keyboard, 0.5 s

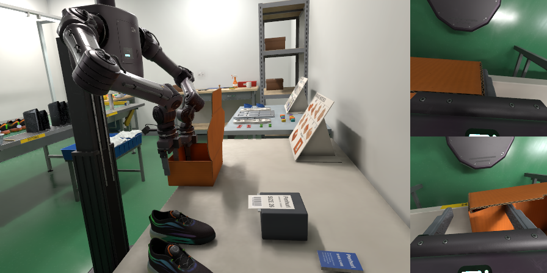R -151 345 990, 3 99 11, 22 -11 97, 100. L -101 397 1223, 1 100 0, 22 0 98, 9. Base. Camera 1224, -2 23 97, 100 7 0

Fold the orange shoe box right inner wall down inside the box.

R> a2 f41 s7 k5 j1 x79 L> x9
